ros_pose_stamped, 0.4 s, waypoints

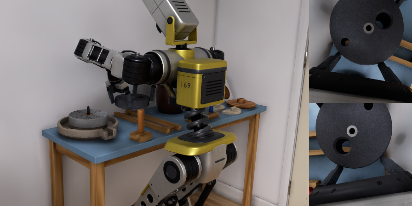R 522 -234 103, -3 24 -97, 99 14 0, 110. L 499 -68 100, 4 -30 -95, -99 -14 0, 110. Base. Camera -882 1024 527, 70 -67 -23, -69 -72 2
right_pose: {position: {x: 0.5225, y: -0.2340, z: 0.1029}, orientation: {x: -0.652, y: -0.748, z: -0.079, w: 0.091}}
right_gripper: {position: 0.1100}
left_pose: {position: {x: 0.4994, y: -0.0684, z: 0.1005}, orientation: {x: 0.746, y: -0.647, z: 0.116, w: 0.102}}
left_gripper: {position: 0.1100}
base: {forward: 0.0000, left: 0.0000, turn_left: 0.000}

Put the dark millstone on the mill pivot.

right_pose: {position: {x: 0.5134, y: -0.1825, z: 0.1243}, orientation: {x: -0.645, y: -0.748, z: -0.105, w: 0.112}}
right_gripper: {position: 0.1097}
left_pose: {position: {x: 0.4939, y: -0.0560, z: 0.1244}, orientation: {x: 0.733, y: -0.652, z: 0.146, w: 0.123}}
base: {forward: -0.0001, left: 0.0000, turn_left: 0.000}
